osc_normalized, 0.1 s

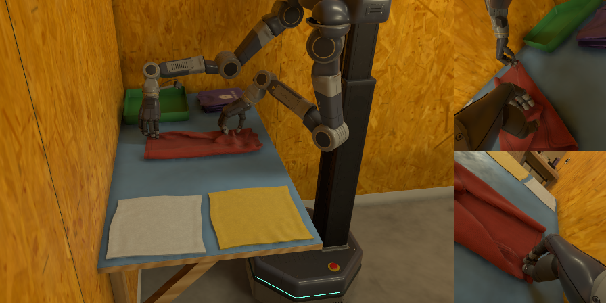R 618 -49 822, 3 -1 -100, 11 99 0, 0, tips 16 37 125, 22 51 126, 7 50 126, -13 47 122, -28 49 109. L 327 -18 837, 3 -1 -100, -98 18 -3, 29, tips 15 -25 124, 21 -69 125, 4 -69 125, -13 -69 122, -27 -70 109. Base. Camera 552 1389 1564, -13 -86 -50, -99 15 -1

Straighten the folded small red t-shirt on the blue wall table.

[0.001, 0.012, 0.024, -0.033, 0.008, 0.000, 1.00, 0.000, 0.000, 0.000, 0.000, 0.000, 0.000, 0.000, 0.000, 0.000, 0.000, 0.000, 0.000, 0.000, 0.000, 0.000, -0.005, 0.014, 0.050, 0.000, 0.002, -0.022, 0.41, 0.000, 0.000, 0.000, 0.000, 0.000, 0.000, 0.000, 0.000, 0.000, 0.000, 0.000, 0.000, 0.000, 0.000, 0.000, 0.000, 0.000, 0.000]
